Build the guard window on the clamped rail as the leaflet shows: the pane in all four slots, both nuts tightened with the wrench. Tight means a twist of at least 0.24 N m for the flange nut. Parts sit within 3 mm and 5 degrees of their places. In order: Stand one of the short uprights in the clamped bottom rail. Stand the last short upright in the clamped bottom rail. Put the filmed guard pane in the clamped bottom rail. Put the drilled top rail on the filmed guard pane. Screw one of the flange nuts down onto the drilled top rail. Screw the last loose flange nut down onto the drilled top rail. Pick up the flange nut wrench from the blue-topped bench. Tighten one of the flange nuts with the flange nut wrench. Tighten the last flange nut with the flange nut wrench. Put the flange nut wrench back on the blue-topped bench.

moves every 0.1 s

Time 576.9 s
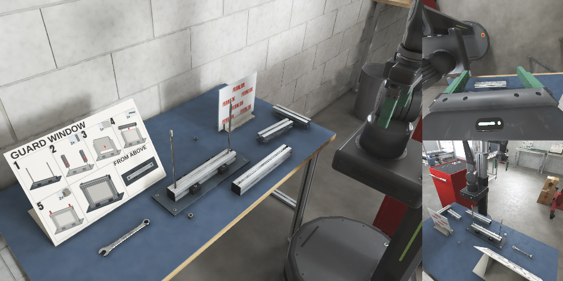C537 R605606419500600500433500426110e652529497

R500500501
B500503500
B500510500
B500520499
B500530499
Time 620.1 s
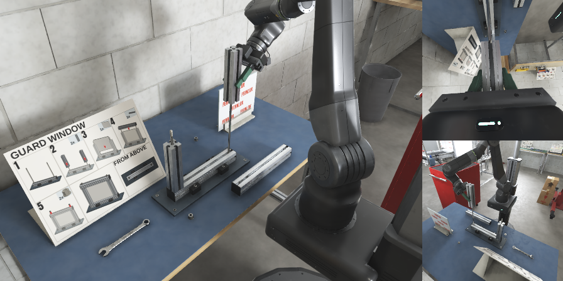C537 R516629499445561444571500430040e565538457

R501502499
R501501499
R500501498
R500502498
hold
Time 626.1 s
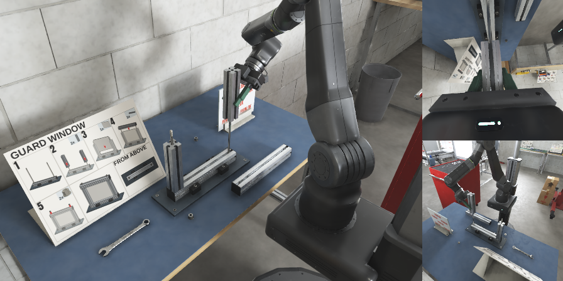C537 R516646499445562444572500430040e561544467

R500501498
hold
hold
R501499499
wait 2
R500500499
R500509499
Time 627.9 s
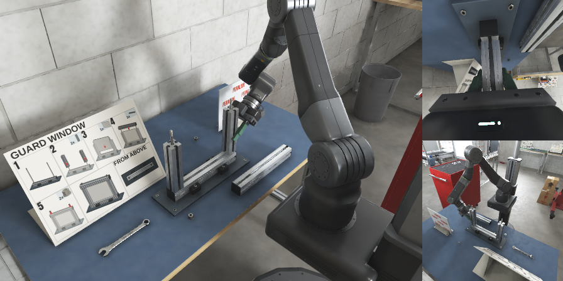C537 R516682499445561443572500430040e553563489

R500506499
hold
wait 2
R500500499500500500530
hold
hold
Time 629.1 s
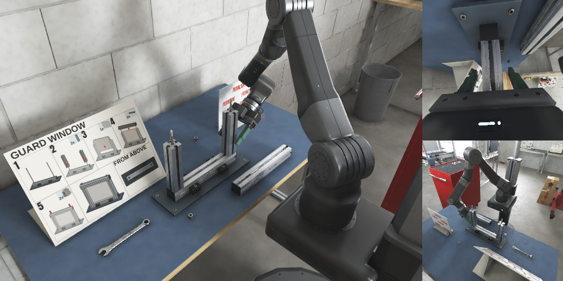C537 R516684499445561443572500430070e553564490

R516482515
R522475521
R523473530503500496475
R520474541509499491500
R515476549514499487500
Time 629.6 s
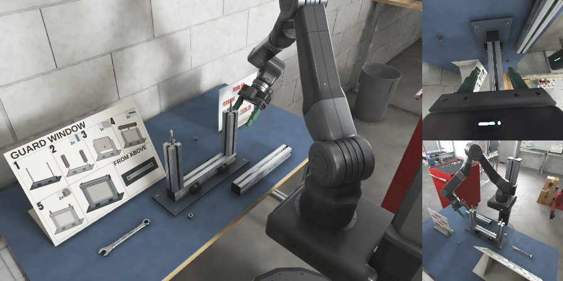C537 R526673512447565446572500430070e560559487

R513477554516500484500
R512478558518500482500
R512477559519500482500
R512477559519500482500
R512476559519500482500
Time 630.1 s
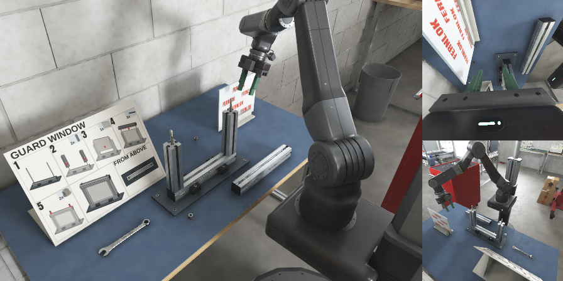C537 R533661543471591470572500431045e558556483

R511478555518500483500
R510480547516500485500
R507485536512500488500
R505489525509500492500
R503494514506500495500
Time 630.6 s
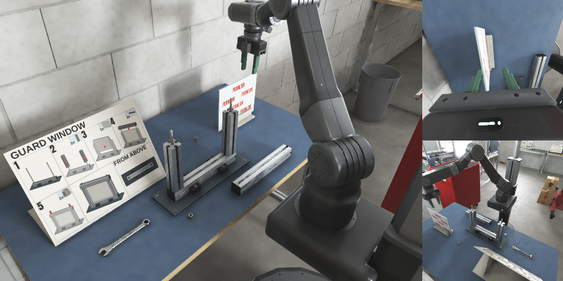C537 R538650570498600498572500431045e554559485

R501497505
hold
hold
hold
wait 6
R492506497
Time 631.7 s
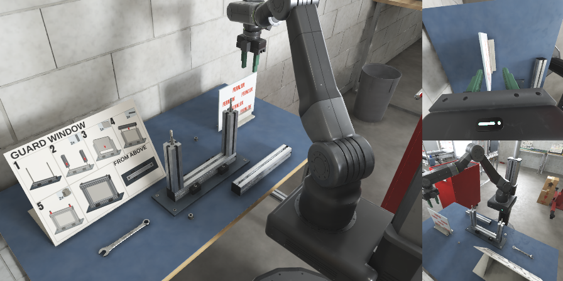C537 R539650572500600500572500430045e554559486

R484515496
R479523495
R480527496
R486527496
R492525497
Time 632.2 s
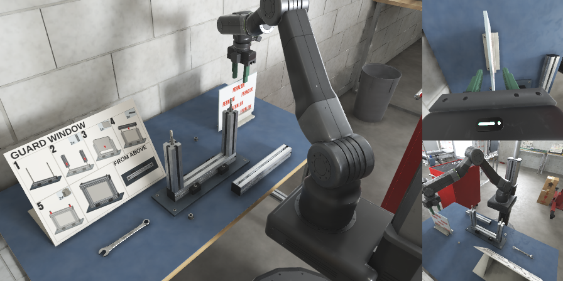C537 R529662570500600500572500431045e548564488

R496519498
R499515498
R500508499
hold
hold
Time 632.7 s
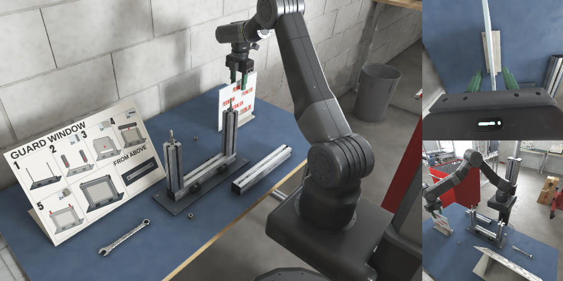C537 R528669570500600500572500430045e547567490

R500499498500500500460
R500499498500500500460
R500499499500500500460
hold
R500499499500500500472
hold
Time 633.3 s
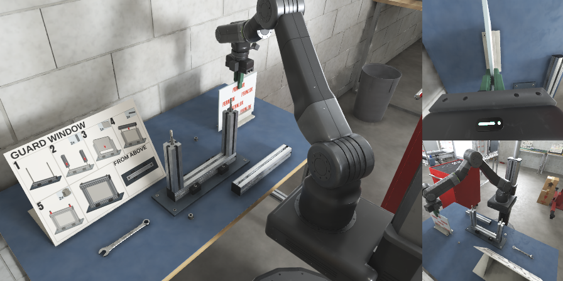C537 R528669570500600500572500430006e547567490

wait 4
R500488498
R500476498
R500462498
R499453496
R495450485
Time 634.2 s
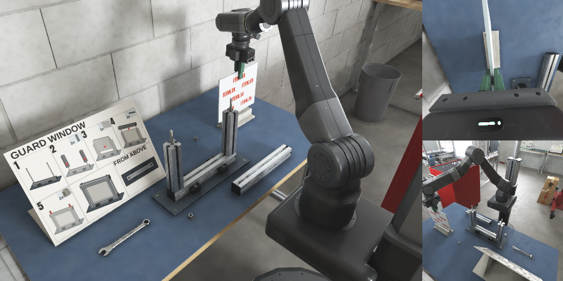C537 R528655569500600500572500430006e549561486

R490453473
R486456461
R484459455
R482461453
R482461453
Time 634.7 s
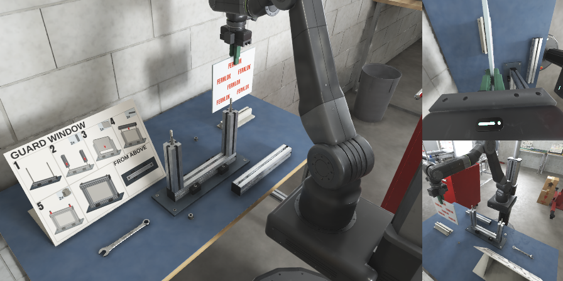C537 R521632549500600500572500430006e551546466

R483461452
R483461452
R482461453
R482461453
R483461453
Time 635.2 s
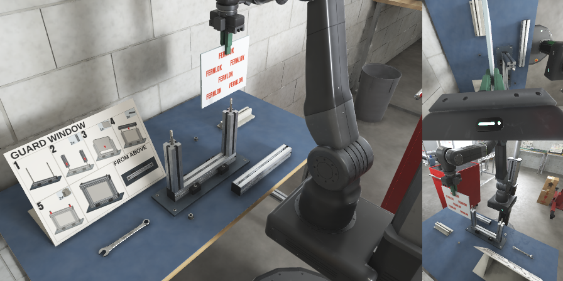C537 R512614527500600500572500430006e556536445

R483461453
R482461453
R482463452
R481472449
R480482446
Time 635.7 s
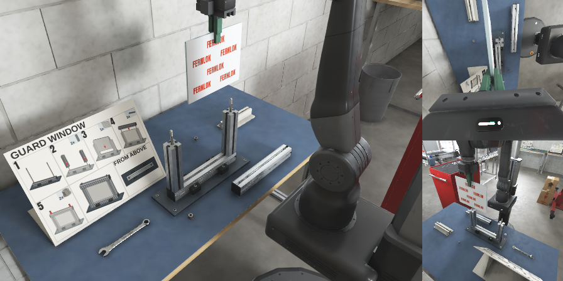C537 R502593498500600500572500430006e564531429

R480496448
R483508455
R488518469
R494525483
R498529493
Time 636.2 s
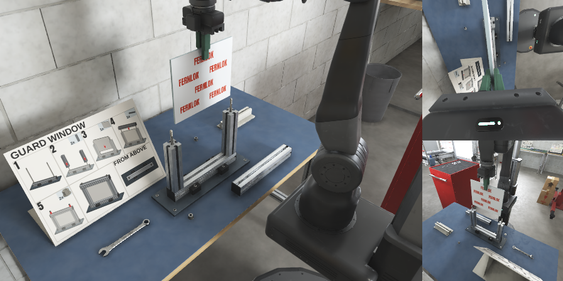C537 R495599478500600500572500430006e568530422

R500529498
R500523500
R500516500
R501507500
hold
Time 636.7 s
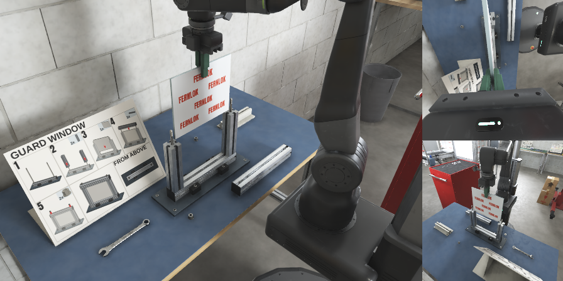C537 R494611477500600500572500430006e566530423

R501498499
hold
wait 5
R501499500
R501501500
R501503500
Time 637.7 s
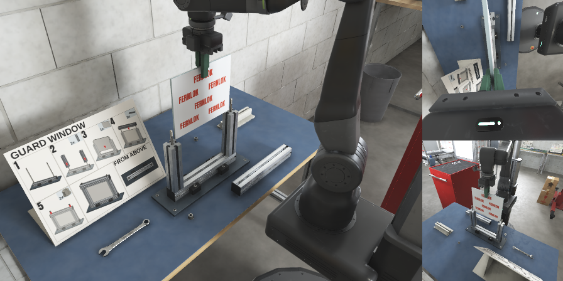C537 R494611477500600500572500430006e566530423

R501504500
R502504500
R502504500
R501504499
R501504499
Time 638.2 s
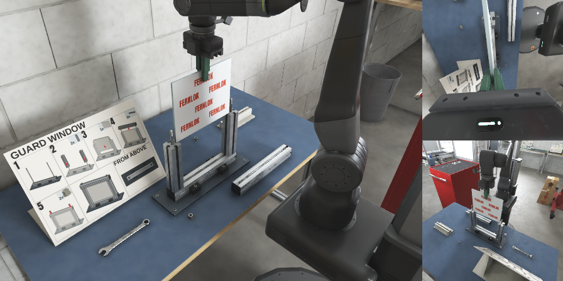C537 R495614477500600500572500430006e565530423

hold
R501499500
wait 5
R501499500
hold
hold
R501500500
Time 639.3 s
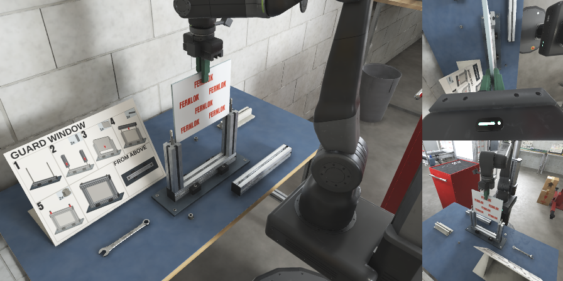C537 R495615478500600500572500430006e565530423

R501510500
R501522499
R501536499
R501545500
R501550500
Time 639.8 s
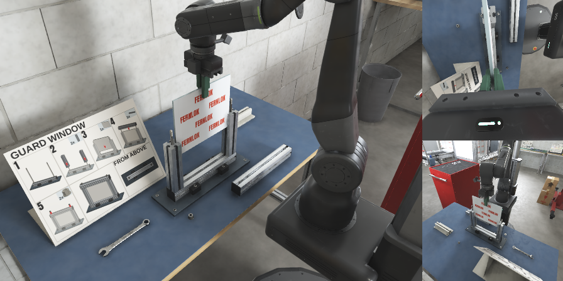C537 R495627478500600500572500431006e560531426

R501552499
R501549499
R501543500
R501532500
R501522499
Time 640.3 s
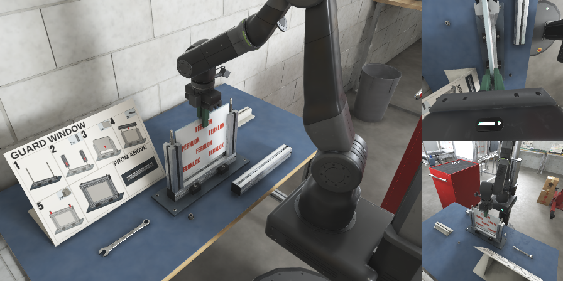C537 R494655478500600500572500430006e547535432

R501512499
R501508499
R501506500
R501505500
hold
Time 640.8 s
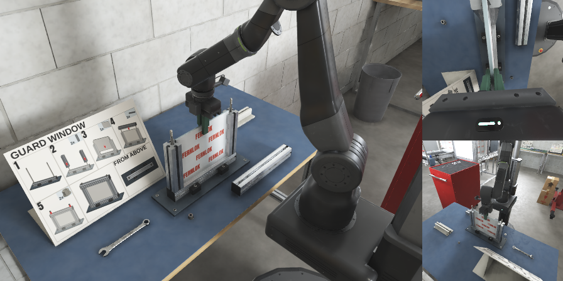C537 R494661478500600500572500430006e544537434

R501500499
hold
hold
R501499500
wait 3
R500499499500500500529
hold
hold
R501500500
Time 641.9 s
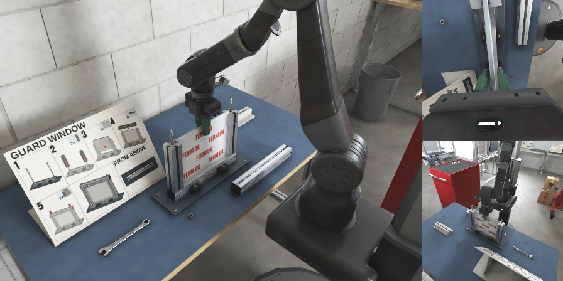C537 R494661478500600500572500430031e543537434

hold
hold
R501495499
R501485499
R504474499501500501540
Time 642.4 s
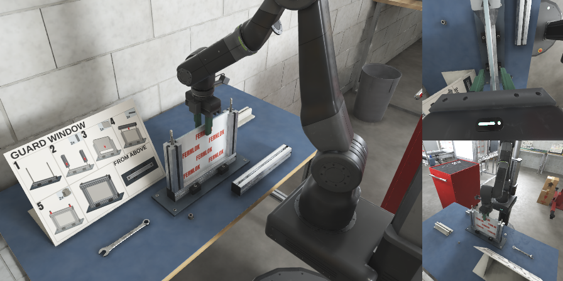C537 R494659478500600500572500431035e545536433

R510463498
R521458494500500500500
R538461490
R552472490
R558489497
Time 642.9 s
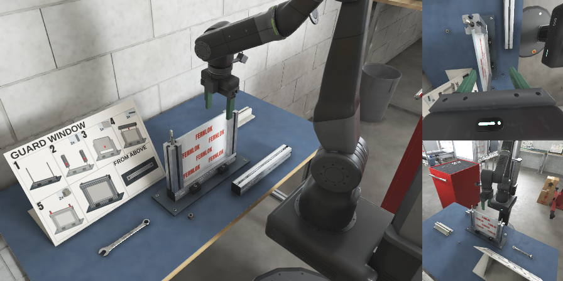C537 R510639474499600500572501431075e567530423

R556509505
R548530514
R540544521
R536550523
R535551523
